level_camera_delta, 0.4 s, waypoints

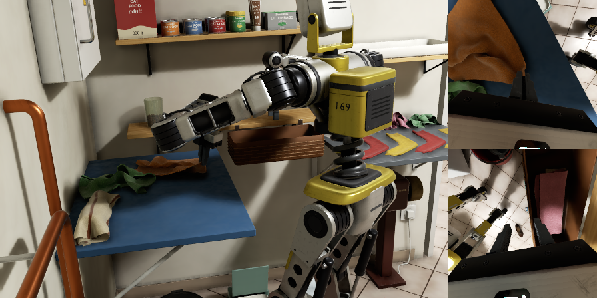R 167 426 1672, 0 100 0, -22 0 98, 48. L -98 522 1458, -15 98 13, 74 20 -64, 3. Base. Camera 588, -2 31 95, 100 5 0

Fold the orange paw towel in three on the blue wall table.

R500500500 L516500533500510501502 B500500544
